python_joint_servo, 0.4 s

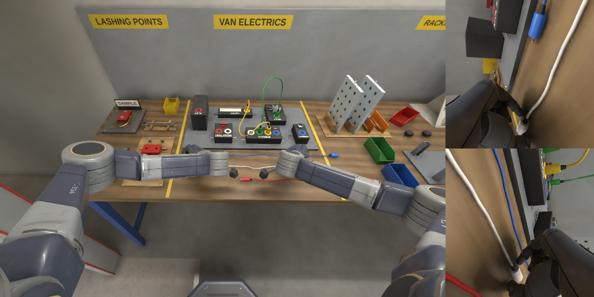R joints 46 65 -106 88 10 -79 47, 551 -308 13, 2 -65 -76, 100 3 1, 15, tips 14 26 124, 15 69 126, 6 43 74, -10 40 66, -21 39 60. L joints 12 70 -106 76 25 -93 64, 550 136 13, 1 64 -77, -100 0 -1, 15, tips 14 -26 124, 15 -68 126, 6 -43 74, -10 -40 66, -21 -39 59. Torso joints 555. Base. Head 0 49. Camera 110 -1 614, 66 0 -75, 0 -100 0
right.servo_j([0.811, 1.131, -1.856, 1.542, 0.178, -1.377, 0.816])
right.gripper.move(0.015)
right.move_thumb(0.014, 0.026, 0.124)
right.move_index(0.015, 0.069, 0.126)
right.move_middle(0.006, 0.043, 0.074)
right.move_ring(-0.010, 0.040, 0.066)
right.move_little(-0.021, 0.039, 0.060)
left.servo_j([0.216, 1.221, -1.858, 1.331, 0.435, -1.616, 1.115])
left.gripper.move(0.015)
left.move_thumb(0.014, -0.026, 0.124)
left.move_index(0.015, -0.068, 0.126)
left.move_middle(0.006, -0.043, 0.074)
left.move_ring(-0.010, -0.040, 0.066)
left.move_little(-0.021, -0.039, 0.059)
torso.move(0.555)
base.move(0.000, 0.000, 0.000)
head.move(0.000, 0.848)

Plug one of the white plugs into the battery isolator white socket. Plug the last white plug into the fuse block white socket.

right.servo_j([0.807, 1.128, -1.856, 1.540, 0.181, -1.380, 0.816])
right.gripper.move(0.008)
right.move_thumb(0.015, 0.031, 0.123)
right.move_index(0.016, 0.062, 0.124)
right.move_middle(0.006, 0.044, 0.073)
right.move_little(-0.021, 0.039, 0.059)
left.servo_j([0.218, 1.219, -1.859, 1.324, 0.440, -1.608, 1.109])
left.gripper.move(0.008)
left.move_thumb(0.016, -0.031, 0.123)
left.move_index(0.016, -0.061, 0.123)
left.move_little(-0.021, -0.040, 0.059)
torso.move(0.554)
head.move(0.001, 0.848)
